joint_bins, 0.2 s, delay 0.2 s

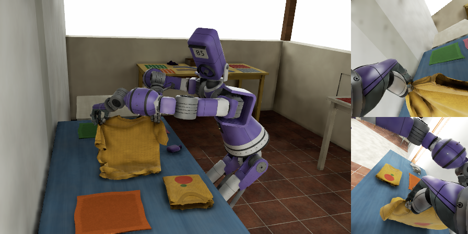R joints 122 35 -74 122 88 -63 16, 403 50 1029, 2 8 -100, 28 96 8, 0, tips 16 45 122, 20 57 126, 5 54 125, -13 50 122. L joints 132 31 -100 68 123 -40 -29, 684 50 1030, 17 -23 -96, -57 77 -29, 0, tips 16 -45 121, 21 -60 125, 4 -57 125, -12 -53 122. Torso joints 369. Base. Camera 746 1501 1560, -27 -91 -32, -96 27 5

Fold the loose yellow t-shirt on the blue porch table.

121 138 124 134 124 128 121 0 128 128 128 128 128 128 128 128 128 128 128 128 127 115 119 120 133 131 127 0 128 128 128 128 128 128 128 128 128 128 128 128 129 128 128 128
